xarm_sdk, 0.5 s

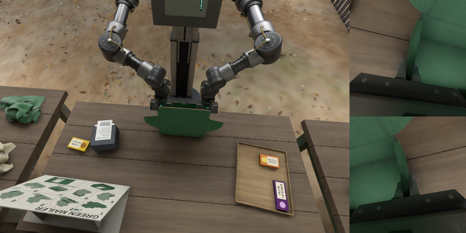R 578 -89 840, 39 0 -92, 1 -100 0, 9. L 569 151 839, 39 0 -92, 1 -100 0, 9. Base. Camera 1091 24 1690, -54 -4 -84, -9 100 1
right.set_servo_cartesian([578.5, -89.0, 840.3, 179.7, -22.8, 0.6])
right.set_gripper_position(70)
left.set_servo_cartesian([569.0, 151.0, 838.6, -179.9, -23.1, 0.3])
left.set_gripper_position(69)
base.move(0.0, 0.0, 0.0)

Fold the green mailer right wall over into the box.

right.set_servo_cartesian([594.2, -87.4, 827.1, 180.2, -23.1, -0.1])
right.set_gripper_position(57)
left.set_servo_cartesian([585.0, 151.0, 825.5, -179.4, -23.4, 0.2])
left.set_gripper_position(56)
